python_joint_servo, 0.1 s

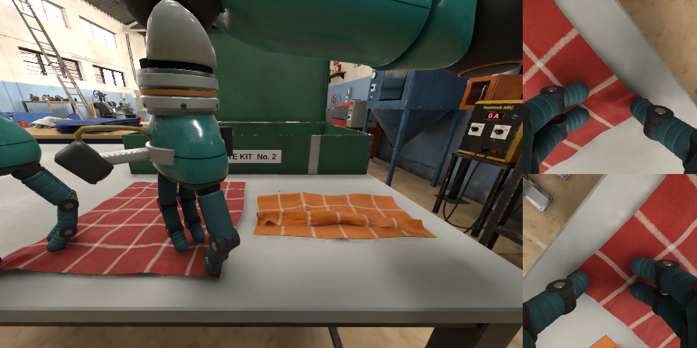R joints 106 26 -74 111 78 -91 61, 359 70 20, 3 3 -100, 71 71 4, 34, tips 0 -26 145, 12 25 147, -12 25 147. L joints 95 95 -80 139 -97 71 -156, 359 275 20, 2 -1 -100, -72 70 -2, 34, tips 0 26 145, 12 -25 147, -12 -25 147. Torso joints 369. Base. Head 0 20. Camera 186 0 172, 94 0 -34, 0 -100 0
right.servo_j([1.844, 0.461, -1.297, 1.934, 1.360, -1.589, 1.072])
right.gripper.move(0.034)
right.move_thumb(0.000, -0.026, 0.145)
right.move_index(0.012, 0.025, 0.147)
right.move_middle(-0.012, 0.025, 0.147)
left.servo_j([1.659, 1.659, -1.402, 2.430, -1.693, 1.231, -2.716])
left.gripper.move(0.034)
left.move_thumb(0.000, 0.026, 0.145)
left.move_index(0.012, -0.025, 0.147)
left.move_middle(-0.012, -0.025, 0.147)
torso.move(0.369)
base.move(0.000, 0.000, 0.000)
head.move(0.000, 0.348)

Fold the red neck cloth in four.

right.servo_j([1.836, 0.458, -1.303, 1.933, 1.348, -1.581, 1.072])
right.move_thumb(0.000, -0.025, 0.145)
left.servo_j([1.649, 1.654, -1.406, 2.425, -1.707, 1.223, -2.714])
left.move_thumb(0.000, 0.026, 0.146)
head.move(0.002, 0.349)
